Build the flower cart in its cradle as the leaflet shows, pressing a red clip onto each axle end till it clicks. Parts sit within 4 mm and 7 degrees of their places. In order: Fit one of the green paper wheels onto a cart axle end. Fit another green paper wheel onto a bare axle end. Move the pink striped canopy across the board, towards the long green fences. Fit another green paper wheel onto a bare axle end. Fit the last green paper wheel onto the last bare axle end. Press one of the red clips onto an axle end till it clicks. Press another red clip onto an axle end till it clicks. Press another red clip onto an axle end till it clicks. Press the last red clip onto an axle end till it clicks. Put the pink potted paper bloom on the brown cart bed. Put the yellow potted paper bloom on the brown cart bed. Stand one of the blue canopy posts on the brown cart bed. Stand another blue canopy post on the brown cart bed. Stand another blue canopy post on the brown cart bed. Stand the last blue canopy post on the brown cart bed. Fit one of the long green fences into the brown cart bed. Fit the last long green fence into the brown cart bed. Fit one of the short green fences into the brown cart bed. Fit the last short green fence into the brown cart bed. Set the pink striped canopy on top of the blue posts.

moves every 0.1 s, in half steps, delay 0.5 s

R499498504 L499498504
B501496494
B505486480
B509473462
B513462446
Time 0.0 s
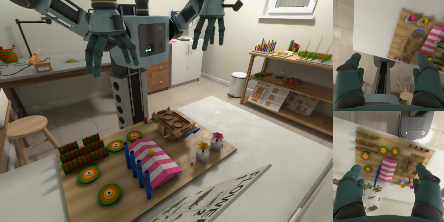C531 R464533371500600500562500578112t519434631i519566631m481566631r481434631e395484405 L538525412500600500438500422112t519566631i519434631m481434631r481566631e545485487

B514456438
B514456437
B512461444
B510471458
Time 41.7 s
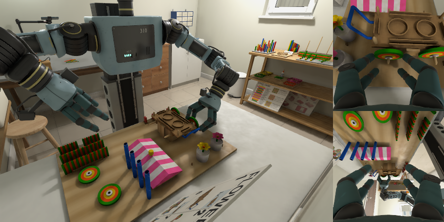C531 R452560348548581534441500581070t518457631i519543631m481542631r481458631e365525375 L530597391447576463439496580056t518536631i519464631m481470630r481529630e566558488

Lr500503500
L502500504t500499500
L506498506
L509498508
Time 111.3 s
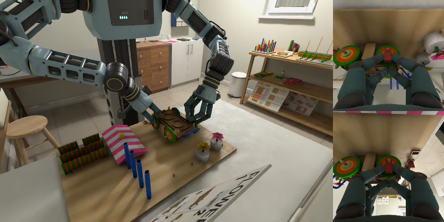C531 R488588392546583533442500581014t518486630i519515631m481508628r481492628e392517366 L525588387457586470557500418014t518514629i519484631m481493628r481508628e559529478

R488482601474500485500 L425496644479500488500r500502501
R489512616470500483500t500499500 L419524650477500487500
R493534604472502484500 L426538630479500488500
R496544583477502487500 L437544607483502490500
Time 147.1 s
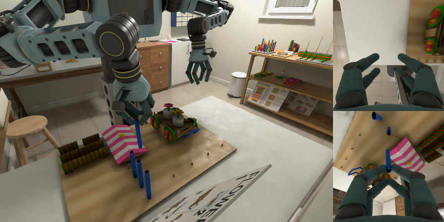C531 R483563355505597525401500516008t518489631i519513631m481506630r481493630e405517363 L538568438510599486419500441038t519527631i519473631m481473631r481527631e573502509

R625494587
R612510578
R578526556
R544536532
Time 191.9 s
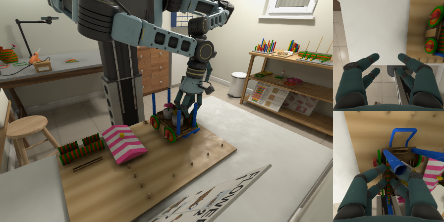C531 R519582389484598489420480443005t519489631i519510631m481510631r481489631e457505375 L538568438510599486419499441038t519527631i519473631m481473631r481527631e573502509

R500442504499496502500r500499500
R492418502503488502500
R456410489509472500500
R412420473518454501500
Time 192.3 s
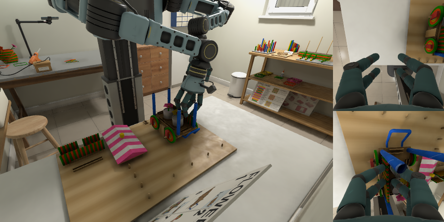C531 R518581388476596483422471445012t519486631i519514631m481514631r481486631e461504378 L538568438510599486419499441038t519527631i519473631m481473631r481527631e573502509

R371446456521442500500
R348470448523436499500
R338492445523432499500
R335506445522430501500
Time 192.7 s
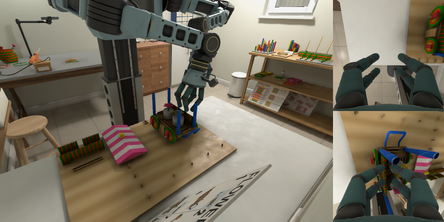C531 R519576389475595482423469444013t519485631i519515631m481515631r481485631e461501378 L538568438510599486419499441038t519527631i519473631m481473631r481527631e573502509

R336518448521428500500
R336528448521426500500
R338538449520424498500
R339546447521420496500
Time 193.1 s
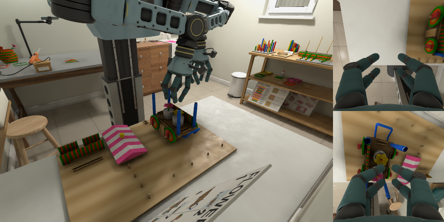C531 R504564383480597484441476423014t519485631i519515631m481515631r481485631e445494364 L538568438509599486419499441038t519527631i519473631m481473631r481527631e573502509

R342556449519414495500
R348564452518410492500
R357574455517408491500
R371580459513410489500
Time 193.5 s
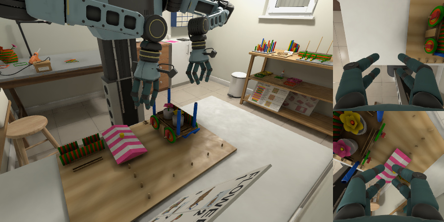C531 R482565376486598488469484406014t519485631i519515631m481515631r481485631e417492356 L538568438509599486419499441038t519527631i519473631m481473631r481527631e573502510

R404578471509430492500
R439570481506454494500
R468550491501476498500
R486530497
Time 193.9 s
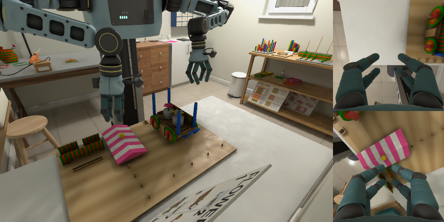C531 R456574367493600495517496402014t519485631i519515631m481515631r481485631e388493360 L538568438509599486419499441038t519527631i519473631m481473631r481527631e573502510

R496512500500496500500
hold
hold
hold
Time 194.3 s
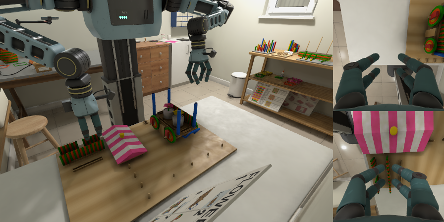C531 R439586361500600500555500416014t519485631i519515631m481515631r481485631e373494368 L538568438510599486419500441038t519527631i519473631m481473631r481527631e573502509

hold
hold
hold
R501500503
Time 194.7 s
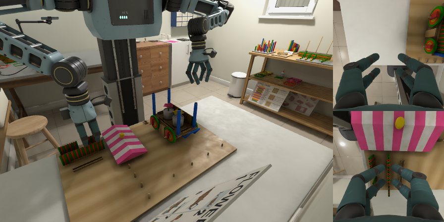C531 R438590361500600500558500419014t519485631i519515631m481515631r481485631e373494368 L538568438510599486419500441038t519527631i519473631m481473631r481527631e573502509

hold
hold
R501498503
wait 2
R499514502
R497528501
R497536501
R499532502498498499500
R499522502
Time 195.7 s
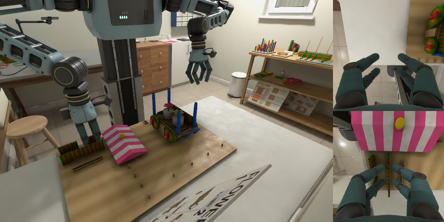C531 R438590361500600500558500419014t519485631i519515631m481515631r481485631e373494368 L538568438510599486419500441038t519527631i519473631m481473631r481527631e573502509

hold
hold
hold
hold
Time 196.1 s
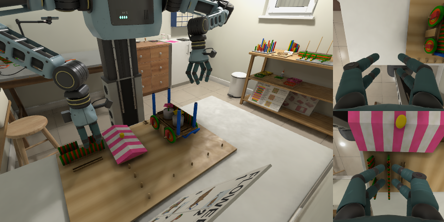C531 R438592361500600500558500419014t519485631i519515631m481515631r481485631e375495367 L538568438510599486419500441038t519527631i519473631m481473631r481527631e573502509

Rt500504500i500495500m500495500r500505500
hold
Rt500504500i500495500m500495500r500505500
Rt500505500i500495500m500495500r500505500
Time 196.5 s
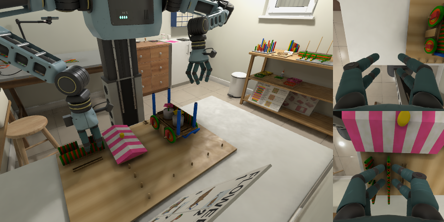C531 R438596361500600500559500419014t519485631i519515631m481515631r481485631e376496367 L538568438510599486419500441038t519527631i519473631m481473631r481527631e573502509

Ri500495500m500495500r500505500
Rt500501500i500498499m500498499r500502499
Rt500503498i500493497m500493497r500507497
Rt500506496i500488494m500488494r500511494
Rt500508496i500486493m500486493r500513493
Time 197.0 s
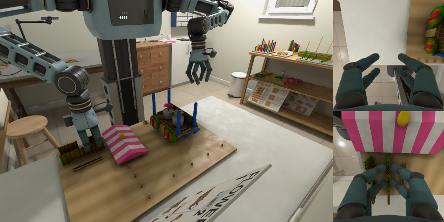C531 R438596361500600500559500419006t519489631i519511631m481511631r481489631e376496367 L538568438510599486419500441038t519527631i519473631m481473631r481527631e573502509

Ri500487494m500487494r500513494
R499492502
R499482502
R499470502
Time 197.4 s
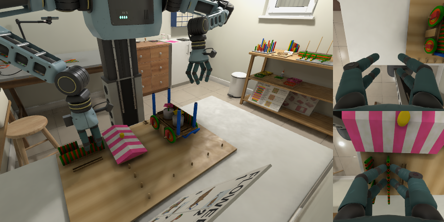C531 R438596361500600500559500419004t519490632i519510632m481510632r481490632e376496367 L538568438510599486419500441038t519527631i519473631m481473631r481527631e573502509

R499460502
R514456499501510498500
R539460492505528496500e520488486
R572464486508550493500
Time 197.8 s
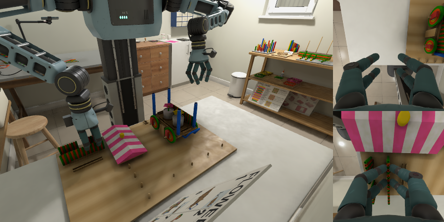C531 R438596361500600500559500419001t519491630i519508631m481509631r481491631e376496367 L538568438510599486419500441038t519527631i519473631m481473631r481527631e573502509

R602464482511568493500
R618462487512580491500
R628460494515586490500
R628458506518590489500
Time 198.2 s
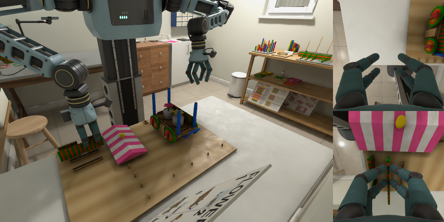C531 R438591361500600500558500419001t519491630i519508631m481509631r481491631e373495368 L538568438510599486419500441038t519527631i519473631m481473631r481527631e573502509

R627458515519590490500
R623458526521592491500
R620458536522590494500
R618458547524590495500
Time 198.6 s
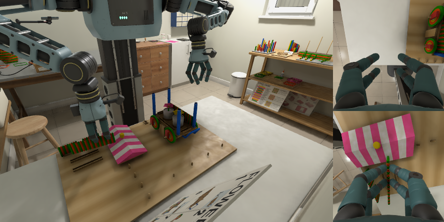C531 R451585358504600504531502405001t519491630i519508631m481509631r481491631e382494363 L538568438510599486419500441038t519527631i519473631m481473631r481527631e573502509

R617458557525590496500e579502487
R610466565527586497500e574504492
R598482567527578497500e574510496
R576502557522562498500
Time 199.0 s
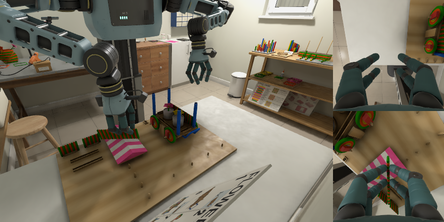C531 R468580359511599509490510401001t519491630i519508631m481509631r481491631e394495359 L538568438510599486419500441038t519527631i519473631m481473631r481527631e573502509

R545522537514540499500
R521532519
R504528509
R500518504
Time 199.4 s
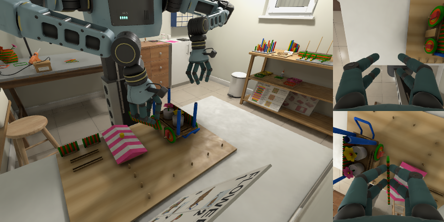C531 R489573367519597515442524422001t519491630i519508631m481509631r481491631e406496356 L538568438510599486419500441038t519527631i519473631m481473631r481527631e573502509

R497510501
hold
R497502501
hold
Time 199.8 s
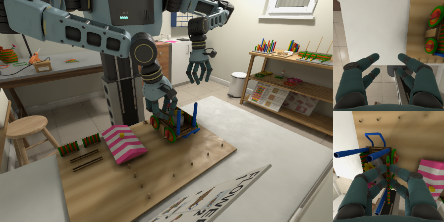C531 R499575374524595518424530443001t519491630i519508631m481509631r481491631e413498356 L538568438510599486419499441038t519527631i519473631m481473631r481527631e573502509

hold
hold
hold
R497498501
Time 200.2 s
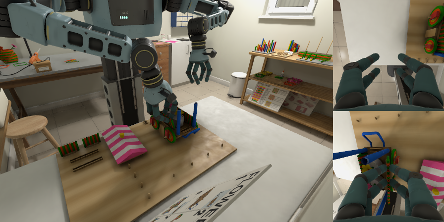C531 R499577374524595518423531444001t519491630i519508631m481509631r481491631e414500357 L538568438510599486419500441038t519527631i519473631m481473631r481527631e573502509

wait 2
R501504505
R507510508
R510514510
R510516510
R507516508498500499500
R504516505
R499512502
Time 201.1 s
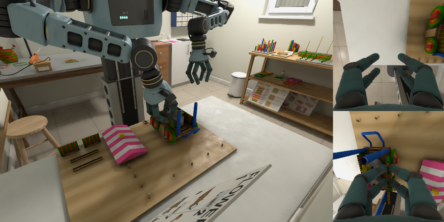C531 R499577374525595518423531444001t519491630i519508631m481509631r481491631e414500357 L538568438510599486419499441038t519527631i519473631m481473631r481527631e573502509

R496506500
R494502499
R492500498499500502500
R497502501496500507500
